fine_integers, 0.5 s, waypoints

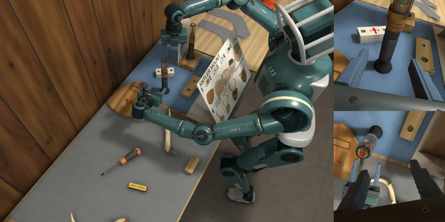R 538 -20 291, -1 0 -100, -94 -34 1, 60. L 598 59 114, -11 -94 -33, -99 12 0, 60. Base. Camera 294 907 1187, 17 -55 -82, -96 -27 -1
53845,-2002,29060,25663,-18103,-157,6041,59830,5930,11359,13537,-15169,9567,6039,0,0,0

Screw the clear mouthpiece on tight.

done
